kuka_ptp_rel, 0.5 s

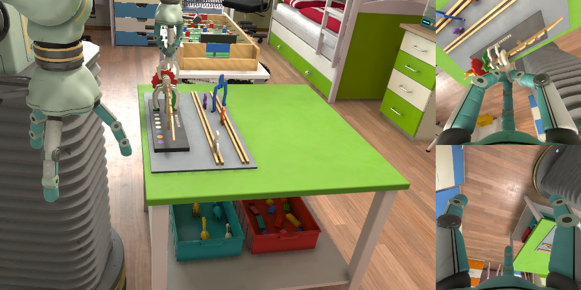R joints -2 128 -9 117 -80 77 85, 335 -455 318, 0 0 -100, 0 100 0, 142, tips 0 -82 147, 71 41 147, -71 41 147. L joints 117 53 -110 126 -106 100 -39, 390 245 273, 0 0 -100, 22 -98 0, 0, tips 0 11 145, 4 -5 144, -6 -5 144. Torso joints 292. Base. Camera 538 -944 650, 2 86 -51, 100 2 9

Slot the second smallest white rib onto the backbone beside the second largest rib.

R: PTP_REL {A1 0.06, A2 -0.01, A3 -0.05, A4 0.02, A5 -0.01, A6 0.00, A7 -0.02}
L: PTP_REL {A1 -9.10, A2 0.08, A3 -2.72, A4 1.87, A5 -8.14, A6 -7.00, A7 5.22}
L: GRIP(36.3)
